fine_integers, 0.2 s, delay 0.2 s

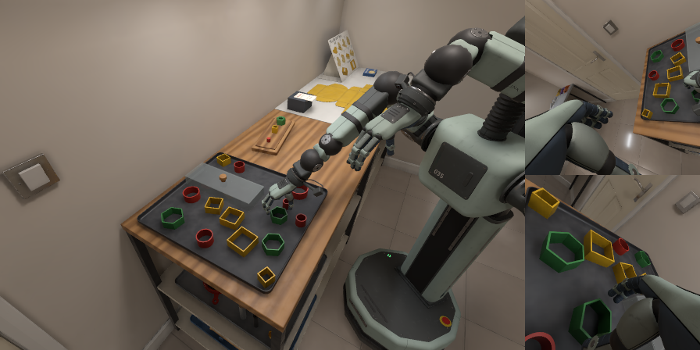R 631 -168 904, 1 0 -100, 99 -17 1, 63, tips 13 1 105, 20 77 105, 5 77 105, -8 34 55. L 519 41 1224, 0 0 -100, -100 0 0, 81, tips 13 10 103, 18 -89 104, 3 -89 105, -11 -90 102. Base. Camera 895 395 1547, -27 -73 -63, -94 35 0
63113,-16845,90353,23957,20239,109,6309,1271,130,10454,2011,7701,10545,536,7696,10543,-836,3386,5512,51917,4066,122434,22213,-22209,-37,8060,1262,1029,10332,1774,-8900,10427,335,-8949,10526,-1055,-9013,10209,0,0,0

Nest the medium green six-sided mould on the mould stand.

62999,-16813,89469,23957,20237,105,6269,1306,155,10451,2007,7721,10543,531,7646,10544,-834,3386,5522,51915,4081,122427,22217,-22215,-40,8060,1262,1029,10332,1774,-8900,10427,335,-8949,10526,-1055,-9013,10209,13,19,1
